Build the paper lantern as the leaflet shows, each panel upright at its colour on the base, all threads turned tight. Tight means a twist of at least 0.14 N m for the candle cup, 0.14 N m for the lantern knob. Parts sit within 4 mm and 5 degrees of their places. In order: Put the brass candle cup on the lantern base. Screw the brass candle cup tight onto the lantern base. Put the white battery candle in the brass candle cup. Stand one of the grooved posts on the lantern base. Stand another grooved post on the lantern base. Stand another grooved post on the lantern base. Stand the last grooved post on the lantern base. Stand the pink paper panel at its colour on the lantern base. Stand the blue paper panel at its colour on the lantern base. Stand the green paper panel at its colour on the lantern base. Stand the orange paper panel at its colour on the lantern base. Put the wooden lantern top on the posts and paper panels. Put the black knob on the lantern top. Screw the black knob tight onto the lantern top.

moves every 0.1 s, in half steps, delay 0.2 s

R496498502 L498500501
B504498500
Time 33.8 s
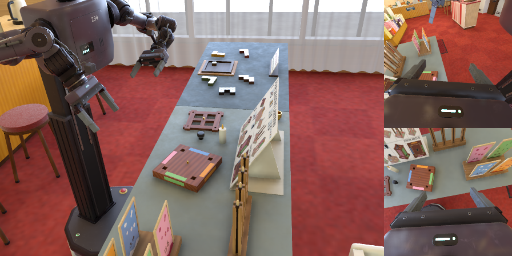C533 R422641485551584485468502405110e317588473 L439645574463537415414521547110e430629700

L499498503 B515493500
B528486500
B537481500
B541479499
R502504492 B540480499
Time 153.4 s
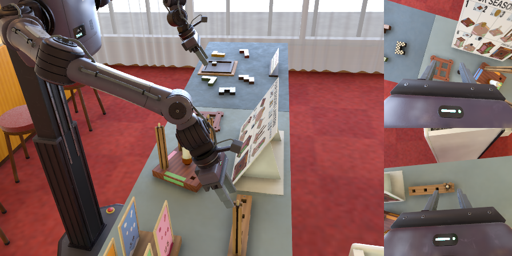C533 R512668422541591491479500402046e415574441 L503645605550587498497500400057e436571672

R504516501
R508530500
R512538499
R514538499
R514534497
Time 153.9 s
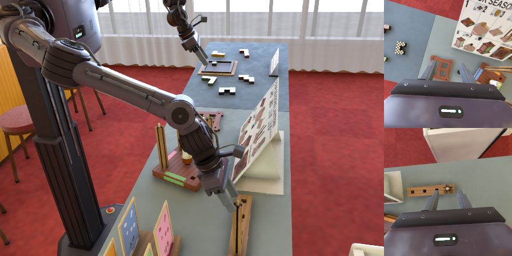C533 R514673422541591491478500402046e417577444 L503645605550587498497500400057e437571672

R510528498
R508524498
R504516499
R500508500
R496502501
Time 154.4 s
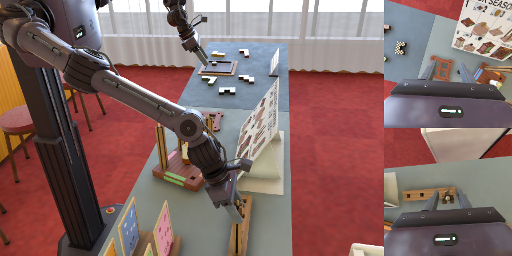C533 R519682421541591491479500402046e425586454 L503645605550587498497500400057e436571672

hold
hold
R494496501500500500460
R494496501500500500460
R493498504500500500460
R492498502
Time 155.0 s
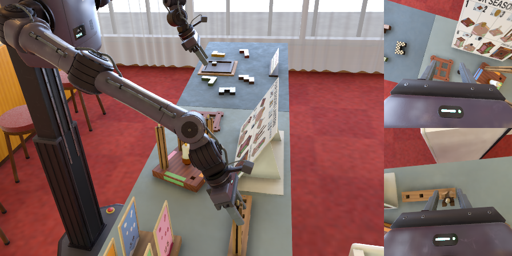C533 R519683421541591491479500402046e426588457 L503645605550587498497500400057e436571672

R494496501500500500470
hold
hold
hold
hold
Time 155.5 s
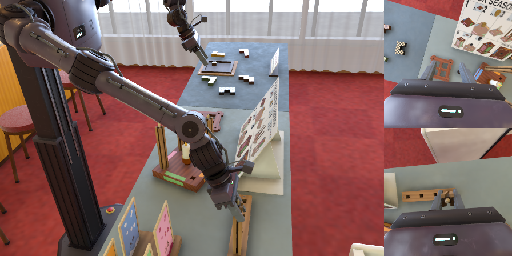C533 R519683421541591491479500402024e427589457 L503645605550587498497500400057e436571672

hold
hold
hold
R488496501
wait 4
R493488504
R493476504
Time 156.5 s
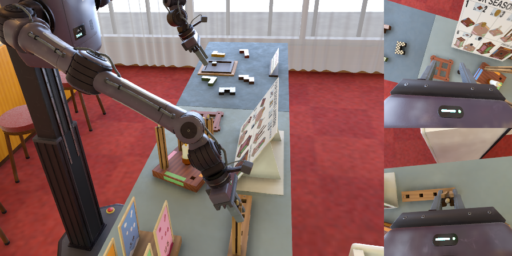C533 R519683421541591491479500402024e425588455 L503645604550587498497500400057e436571672

R492460502
R491446506
R485438522500502500500
R479436542500504500500e477444464
R474442564500508500500
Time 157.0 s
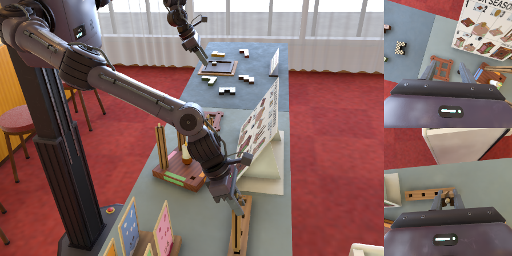C533 R518676421541591491479500402024e423581450 L503646605550587498497500400057e436571672

R468450582500512500500
R465460593500512500500
R461466596500510502500
R460474598502510501500
R460480598502512500500
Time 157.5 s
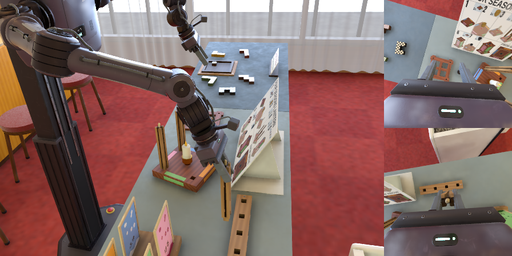C533 R511661439541590487470500404024e414569440 L503645605550587498497500400057e436571672

R458488599500512500500
R460490600500510500500
R458498601500510500500
R458506599500512500500e537504532
R457516597500514502500e545508543
